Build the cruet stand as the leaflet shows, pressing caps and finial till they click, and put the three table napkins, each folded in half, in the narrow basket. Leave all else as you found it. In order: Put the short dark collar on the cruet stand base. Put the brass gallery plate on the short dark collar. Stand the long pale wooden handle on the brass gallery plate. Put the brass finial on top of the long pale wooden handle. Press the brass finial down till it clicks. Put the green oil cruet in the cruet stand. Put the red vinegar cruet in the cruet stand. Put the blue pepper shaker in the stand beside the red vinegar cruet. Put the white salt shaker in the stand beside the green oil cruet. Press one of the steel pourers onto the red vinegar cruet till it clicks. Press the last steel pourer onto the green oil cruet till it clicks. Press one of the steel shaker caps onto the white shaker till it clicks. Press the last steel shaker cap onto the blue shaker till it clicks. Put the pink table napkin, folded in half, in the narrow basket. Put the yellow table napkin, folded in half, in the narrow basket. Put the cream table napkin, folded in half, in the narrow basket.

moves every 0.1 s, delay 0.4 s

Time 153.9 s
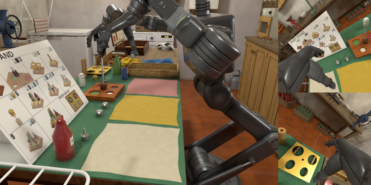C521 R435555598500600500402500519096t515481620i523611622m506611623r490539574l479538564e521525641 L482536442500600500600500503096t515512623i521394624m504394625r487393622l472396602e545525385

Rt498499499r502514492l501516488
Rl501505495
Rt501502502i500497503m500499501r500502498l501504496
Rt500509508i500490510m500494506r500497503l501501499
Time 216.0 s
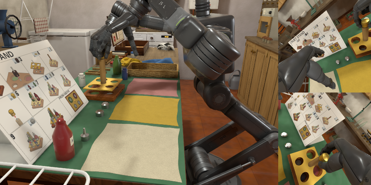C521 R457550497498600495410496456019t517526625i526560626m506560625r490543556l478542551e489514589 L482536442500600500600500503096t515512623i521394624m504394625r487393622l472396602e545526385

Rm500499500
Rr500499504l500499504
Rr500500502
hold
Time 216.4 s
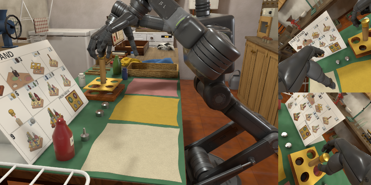C521 R457550497499600495410497456042t516518625i525575625m506576625r490542560l478540555e489514589 L482536442500600500600500503096t515512623i521394624m504394625r487393622l472396602e545526385

hold
R501497501
R501495501501500500500
R501491500
R502487500501500499500
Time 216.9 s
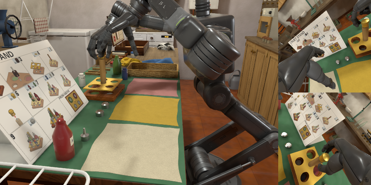C521 R457550497499600495410497456041t515519624i524575625m506575625r490540566l478539559e489514589 L482536442500600500600500503096t515512623i521394624m504394625r487393622l472396602e545526385

R502485501502499499500
R501485501503499499500t500502500i500498500m500498500
R501486501t500506500i499497500
R501487501501500500500t500502500
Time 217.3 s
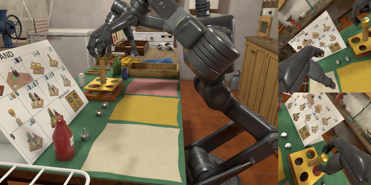C521 R457547497499600496410497456041t515519624i524575625m506575625r490540566l478539559e490513588 L482536442500600500600500503096t515512623i521394624m504394625r487393622l472396602e545526385

R501491501t500502500m500499500
R501494501t500508498i500495499m500495499r500500498l501501498
R501496501t499500500i501500500m500499500r500499500l501500500
R501497501t500506499i500497500m500497500r500500499
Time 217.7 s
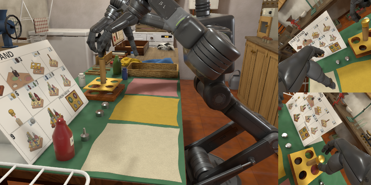C521 R457541497500600499411500455036t515522624i524572625m506573625r490540566l478539559e490509586 L482536442500600500600500503096t515512623i521394624m504394625r487393622l472396602e545526385

Rt500498501i500500501m500500501r500500501
Rt500504500i500498500m500498500
Rt500499501i500498500m500499500
Rt500503500i500494500m500495500
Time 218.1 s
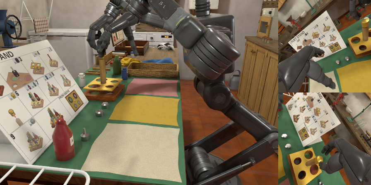C521 R457539497500600500411500455030t515526624i524570625m506570625r490540565l479539559e490508586 L482536442500600500600500503096t515512623i521394624m504394625r487393622l472396602e545526385

Rt500503500i500495500
Rt500504500i500495500m500496500
Rt500504500i500494500m500495500
Rt500503500m500495500
Rt500504500i500494500m500495500
Rt500504500i500494500m500495500
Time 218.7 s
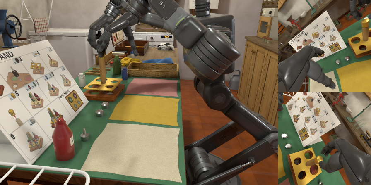C521 R457539497500600500411500455022t515529624i524564626m506566625r490540566l479539559e490508586 L482536442500600500600500503096t515512623i521394624m504394625r487393622l472396602e545526385

Rt500504500i500494500m500495500
Rt500504500i500494500m500495500
Rt500504500m500495500
Rt499504500m500495500
